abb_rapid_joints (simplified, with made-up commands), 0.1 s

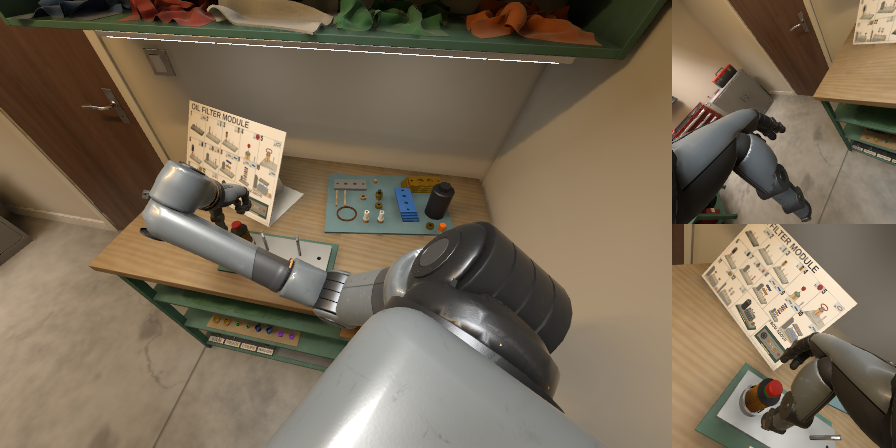R joints 29 5 -16 95 -24 -111 70, 593 -214 151, 0 1 -100, 52 -86 0, 77, tips 17 0 123, 28 93 125, 6 93 124, -13 40 66. L joints 20 47 -7 128 39 -97 36, 542 273 254, 0 0 -100, -100 0 0, 96, tips 17 13 122, 29 -106 123, 6 -107 125, -18 -107 121. Torso joints 730. Base. Head -48 48. Camera 103 -58 624, 45 -50 -74, -74 -67 0
T_ROB_R: MoveAbsJ [28.6,5.0,-16.3,94.9,-24.2,-110.8,70.1], v10, fine, tool0;
T_ROB_R: g_MoveTo 76.9;
T_ROB_R: Set_thumb [17.0,-0.4,123.2];
T_ROB_R: Set_index [27.8,92.8,124.6];
T_ROB_R: Set_middle [5.6,93.3,124.5];
T_ROB_R: Set_ring [-13.1,40.3,66.4];
T_ROB_L: MoveAbsJ [19.8,47.3,-6.6,128.2,39.2,-96.9,36.2], v10, fine, tool0;
T_ROB_L: g_MoveTo 96.0;
T_ROB_L: Set_thumb [16.9,12.7,121.9];
T_ROB_L: Set_index [29.1,-106.0,123.5];
T_ROB_L: Set_middle [5.6,-106.9,124.6];
T_ROB_L: Set_ring [-18.0,-107.0,121.0];
Set_torso [730.5];
Set_base [0.0,0.0,0.0];
Set_head [-48.1,48.0];

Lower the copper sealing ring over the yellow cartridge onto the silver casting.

T_ROB_R: MoveAbsJ [27.7,6.6,-14.2,97.5,-24.2,-112.6,69.3], v150, fine, tool0;
T_ROB_R: g_MoveTo 77.0;
T_ROB_R: Set_thumb [16.8,-0.2,123.1];
T_ROB_R: Set_index [27.4,93.0,124.6];
T_ROB_R: Set_middle [5.6,93.9,124.4];
T_ROB_R: Set_ring [-13.3,40.5,66.3];
T_ROB_L: MoveAbsJ [19.8,47.3,-6.7,128.3,39.2,-96.9,36.3], v10, fine, tool0;
